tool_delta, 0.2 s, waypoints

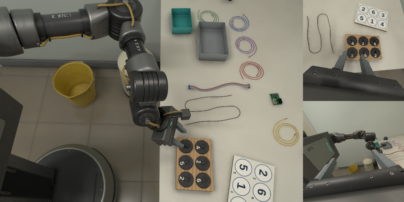R -93 437 -95, -16 7 99, 99 8 15, 110. L 99 733 204, 56 81 -15, -26 0 -97, 40. Camera 844, 0 91 42, 100 0 0

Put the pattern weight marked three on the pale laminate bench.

R500500500 L500500503500500500500
